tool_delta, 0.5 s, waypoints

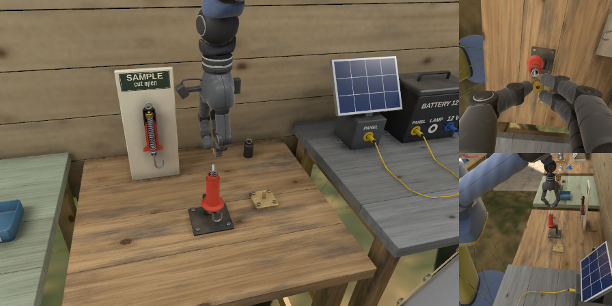R -17 412 644, 0 100 0, -32 0 95, 10, tips 0 -16 176, 15 17 178, -15 17 178. Base. Camera 678, 2 56 83, 100 -3 0

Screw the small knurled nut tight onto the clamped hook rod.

R507495519500500500490t500505498i500496499m500496499 B500500500
